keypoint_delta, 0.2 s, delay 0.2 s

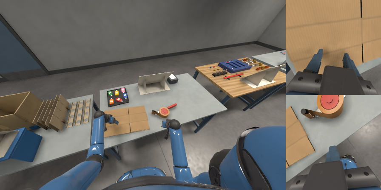R 191 788 371, -5 91 42, 98 13 -16, 0. L -274 841 423, 24 95 22, 96 -21 -17, 60. Base. Head -9 47. Camera 910, 0 73 68, 100 0 0

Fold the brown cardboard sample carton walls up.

R499500500 L499500500 B569458598
